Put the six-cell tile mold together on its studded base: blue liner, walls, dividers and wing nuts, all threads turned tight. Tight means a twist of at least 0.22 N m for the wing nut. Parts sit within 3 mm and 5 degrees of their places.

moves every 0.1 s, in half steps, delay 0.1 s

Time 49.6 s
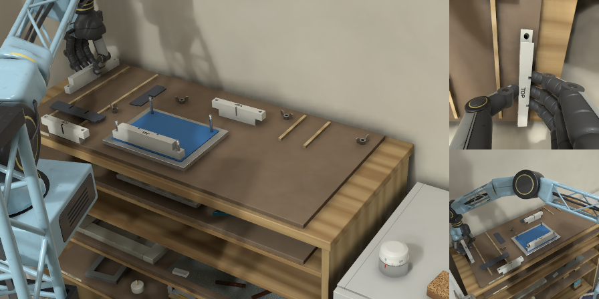C533 R389740746496600503418495557015t500480675i530518678m500518678r470518678e409633636

R508420491500496500500
R518418478500490500500
R541442453500474500500
R562470429500456500500
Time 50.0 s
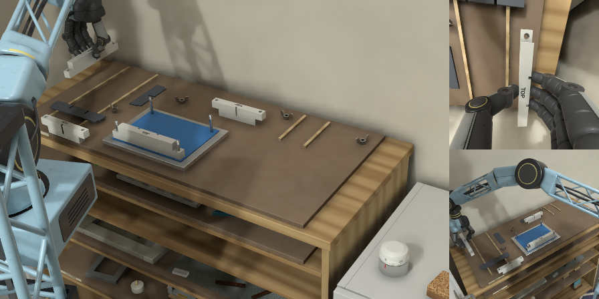C533 R392725743496600503415495553015t500480675i530518678m500518678r470518678e411623633

R578488410499444499500
R584492405499440499500
R582492403499440501500
R585494400499440501500e592448435
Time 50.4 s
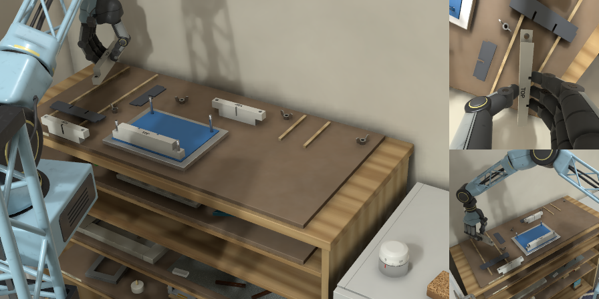C533 R408722724497600502401497515015t500480675i530518678m500518678r470518678e427605621

R587494402497442500500e589456432
R584492402497442500500
R582492403497440500500
R584494402499440501500
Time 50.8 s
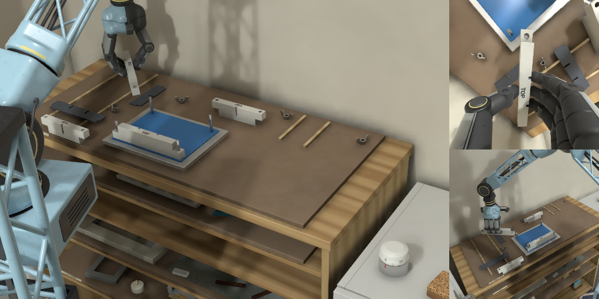C533 R425721703497600500404497472014t500480675i530518678m500518678r470518678e445594607

R585494403499440501500
R587492402499442501500
R584492402497442500500
R582494403497442500500e567486416
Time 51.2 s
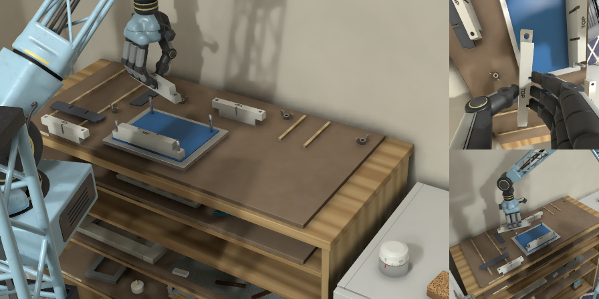C533 R443720682497600499425497434014t500480675i530518678m500518678r470518678e460587590

R559496431499458501500e551496439
R527498471499482501500
hold
R496500504
